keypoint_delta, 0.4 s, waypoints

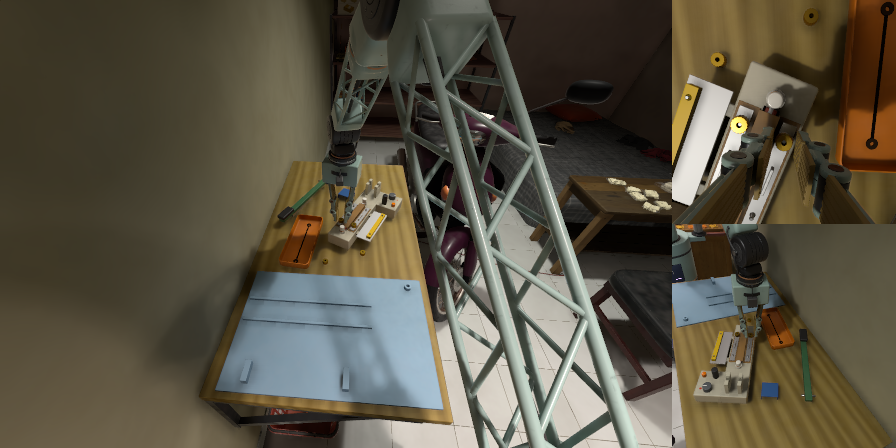R 20 666 775, 0 100 0, -96 0 27, 27. Camera 760, 0 68 74, 100 0 0

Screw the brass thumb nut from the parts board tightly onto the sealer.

R499500500475500512526500489
